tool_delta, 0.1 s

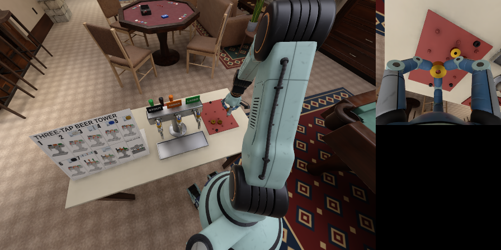R 262 641 505, 1 100 1, -98 1 -21, 25, tips 0 -21 132, 18 10 132, -18 10 131. Base. Camera 741, 0 85 53, 100 0 0

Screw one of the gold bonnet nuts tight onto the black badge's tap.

R506521449499501486485t500506497i491496495m508495495
